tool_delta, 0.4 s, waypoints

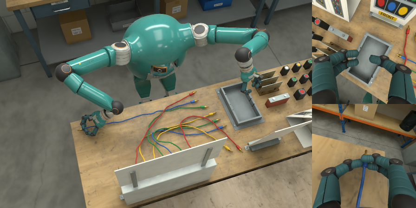R -377 1461 685, -79 57 -23, -44 -25 86, 2, tips 0 -12 129, 12 2 127, -12 14 132. L 492 1297 828, 40 89 -23, -72 15 -68, 22, tips 0 20 130, 12 -19 131, -12 -19 131. Base. Camera 2390, 0 87 50, 100 0 0

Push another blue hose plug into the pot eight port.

R540461476522501490498t500507495i500499500m500487494 L500500500500500500501t500500500i500499500m500499500 B500500500
